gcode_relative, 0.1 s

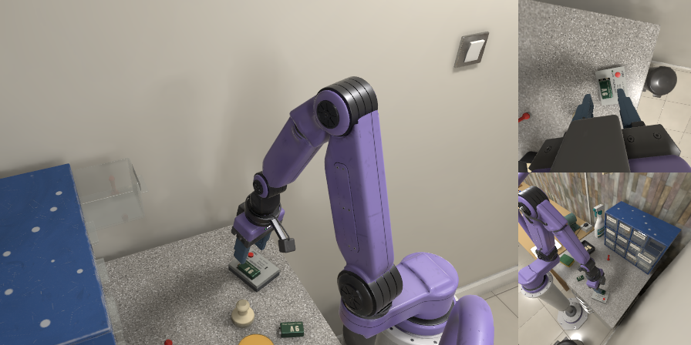R 347 -39 93, 22 -10 -97, -41 -91 0, 46. Camera 63 661 878, 28 -74 -61, -93 -36 1

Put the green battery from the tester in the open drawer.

G91 G1 X-0.1 Y0.2 Z-0.7
